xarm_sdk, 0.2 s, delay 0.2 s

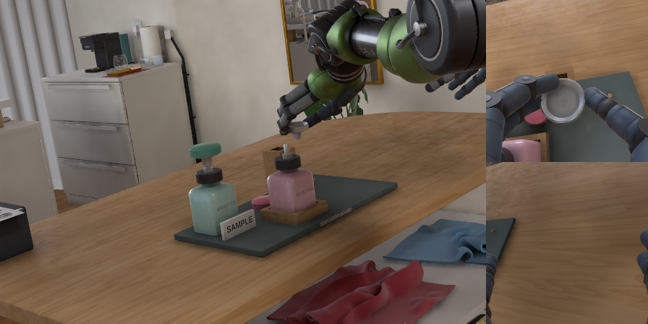R 545 -294 132, 72 43 -55, 35 -90 -24, 126, tips 0 -75 146, 12 74 147, -12 74 147. L 576 50 141, 78 12 -62, -2 -98 -22, 28, tips 0 23 145, 12 -15 144, -12 -29 147. Base. Camera -446 903 407, 79 -56 -23, -60 -79 -14
right.set_servo_cartesian([545.2, -294.0, 132.3, -156.4, -53.4, 2.0])
right.set_gripper_position(850)
right.move_thumb(0.0, -74.8, 145.6)
right.move_index(11.5, 73.6, 146.7)
right.move_middle(-11.5, 73.6, 146.7)
left.set_servo_cartesian([576.3, 49.7, 141.1, -160.6, -49.2, -16.3])
left.set_gripper_position(188)
left.move_thumb(0.0, 23.0, 144.6)
left.move_index(11.5, -15.2, 144.0)
left.move_middle(-11.5, -28.9, 147.1)
base.move(0.0, 0.0, 0.0)

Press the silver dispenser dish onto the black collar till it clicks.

right.set_servo_cartesian([545.3, -294.2, 132.1, -156.6, -53.3, 2.1])
left.set_servo_cartesian([531.8, 106.3, 161.5, -158.0, -48.4, -28.1])
left.set_gripper_position(82)
left.move_thumb(0.0, 11.2, 140.7)
left.move_index(11.5, -12.3, 143.0)
left.move_middle(-11.5, -9.9, 142.1)
base.move(0.1, 0.1, 0.0)
